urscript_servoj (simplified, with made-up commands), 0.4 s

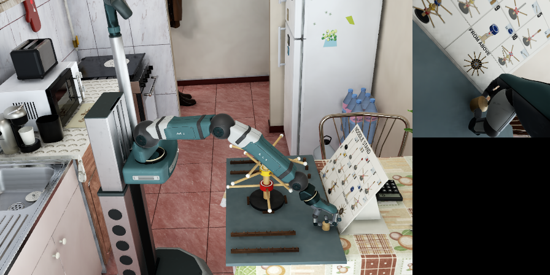R joints 14 71 60 11 -17, 779 -177 25, 0 -18 -98, 100 -2 0, 14, tips 17 26 106, 17 66 108, 6 44 67. Torso joints 637. Base. Camera 531 -1474 1192, -13 86 -50, 99 11 -8
servoj([0.2472, 1.2394, 1.0470, 0.1884, -0.2918])
rq_move(218)
set_thumb([0.017, 0.026, 0.106])
set_index([0.017, 0.066, 0.108])
set_middle([0.006, 0.044, 0.067])
set_torso([0.637])
set_base([0.000, 0.000, 0.0000])

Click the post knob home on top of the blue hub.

servoj([0.2860, 1.0911, 1.2271, 0.0934, -0.1262])
rq_move(225)
set_thumb([0.017, 0.027, 0.105])
set_index([0.018, 0.062, 0.106])
set_middle([0.006, 0.044, 0.066])
set_base([0.000, 0.000, 0.0002])
